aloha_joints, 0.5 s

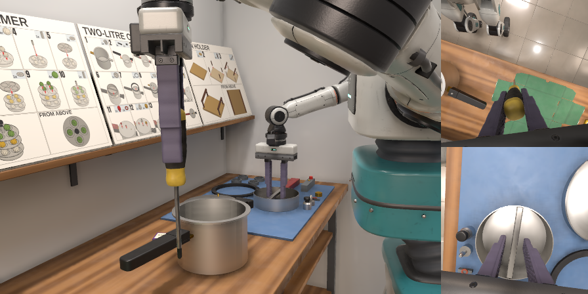R joints 100 89 -118 113 83 -73 127, 346 -449 47, 0 0 -100, 98 -21 1, 36. L joints 117 66 -87 108 -70 113 -119, 382 330 328, 0 0 -100, -26 97 0, 29. Torso joints 374. Base. Camera 194 789 412, 26 -95 -16, -97 -26 -3
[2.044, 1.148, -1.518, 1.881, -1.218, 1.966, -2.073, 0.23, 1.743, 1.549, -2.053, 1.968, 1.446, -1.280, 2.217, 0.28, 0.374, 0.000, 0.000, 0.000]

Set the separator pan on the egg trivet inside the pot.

[2.044, 1.148, -1.518, 1.881, -1.218, 1.966, -2.073, 0.00, 1.738, 1.545, -2.056, 1.965, 1.443, -1.272, 2.220, 0.00, 0.374, 0.000, 0.000, 0.000]
